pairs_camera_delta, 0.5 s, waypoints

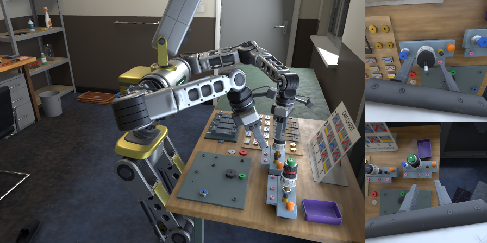R 234 55 866, 48 80 35, -6 43 -90, 38. L 386 43 1148, 1 90 43, -53 37 -76, 55. Base. Camera 703, -2 -90 -43

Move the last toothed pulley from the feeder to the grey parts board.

R: position x=+0 y=+0 z=+0 | L: position x=+0 y=+24 z=+11 rotation rx=-0.1 ry=+0.1 rz=-0.2 | base forward=+0 left=+0 turn_left=+0.0
